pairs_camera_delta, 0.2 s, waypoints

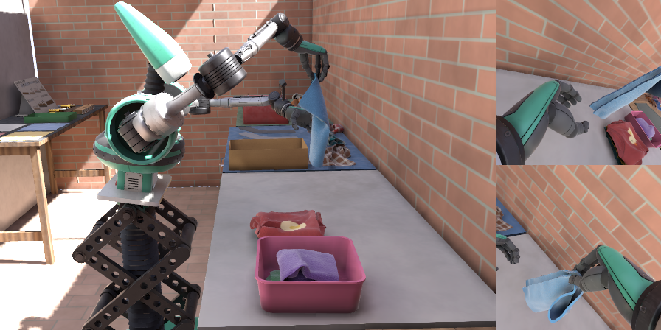R 221 -280 1570, 25 91 34, 90 -35 27, 0, tips 20 36 126, 22 53 127, 6 50 125, -13 47 122, -27 49 109. L 208 -135 1791, -4 64 -77, -100 -6 1, 45, tips 15 -17 124, 21 -77 125, 4 -77 126, -13 -77 122, -28 -79 109. Base. Camera 600, -2 -96 -27

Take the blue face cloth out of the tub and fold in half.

R: position x=-5 y=-1 z=+1 rotation rx=-0.1 ry=-3.9 rz=-1.0 grip=-1 thumb thumb_x=+0 thumb_y=+43 thumb_z=-23 index index_x=-4 index_y=-25 index_z=-12 middle middle_x=-1 middle_y=-10 middle_z=-6 ring ring_x=+0 ring_y=+0 ring_z=-1 little little_x=+0 little_y=+0 little_z=+0 | L: position x=+2 y=+6 z=-13 rotation rx=-1.1 ry=-0.3 rz=+1.1 thumb thumb_x=+0 thumb_y=+0 thumb_z=+0 index index_x=+0 index_y=+0 index_z=+0 middle middle_x=+0 middle_y=+0 middle_z=+0 ring ring_x=+0 ring_y=+0 ring_z=+0 little little_x=+0 little_y=+0 little_z=+0 | base forward=+0 left=+0 turn_left=+0.0
